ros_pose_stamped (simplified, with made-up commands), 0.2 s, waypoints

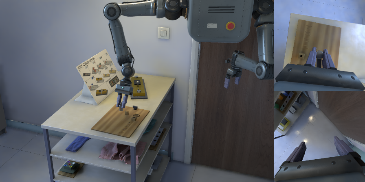R 235 -176 107, 9 7 -99, 63 -78 1, 94. L -116 535 107, -42 19 -89, 34 94 4, 24. Base. Camera -1853 307 1040, 90 7 -43, 7 -100 -1
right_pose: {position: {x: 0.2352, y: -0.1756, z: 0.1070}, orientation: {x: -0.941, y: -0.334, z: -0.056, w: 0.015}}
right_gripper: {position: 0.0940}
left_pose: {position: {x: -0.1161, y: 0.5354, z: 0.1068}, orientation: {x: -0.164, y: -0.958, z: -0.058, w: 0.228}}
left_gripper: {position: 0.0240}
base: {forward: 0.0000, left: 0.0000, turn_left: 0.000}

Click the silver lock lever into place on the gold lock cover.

right_pose: {position: {x: 0.2353, y: -0.1757, z: 0.1070}, orientation: {x: -0.941, y: -0.334, z: -0.055, w: 0.015}}
left_pose: {position: {x: -0.0838, y: 0.5295, z: 0.1200}, orientation: {x: -0.090, y: -0.973, z: -0.047, w: 0.207}}
left_gripper: {position: 0.0139}
base: {forward: 0.0000, left: -0.0001, turn_left: 0.000}
